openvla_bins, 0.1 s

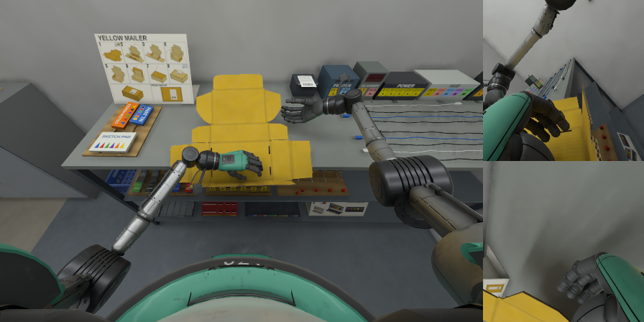R 181 -223 645, -99 -14 1, -2 16 99, 46, tips 15 16 125, 21 77 125, 4 77 125, -12 77 122, -28 79 109. L 35 52 584, 54 43 72, -84 33 44, 46, tips 16 -16 124, 21 -77 125, 4 -77 125, -12 -77 122, -28 -79 109. Base. Head 0 50. Camera 1360, 0 -59 -80

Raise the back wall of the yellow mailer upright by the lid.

119 127 128 128 128 128 122 128 128 128 128 128 128 128 128 128 128 128 128 128 128 128 128 128 128 128 128 128 126 127 127 129 128 128 128 128 128 128 128 128 128 128 128 128 128 128 128 128 128
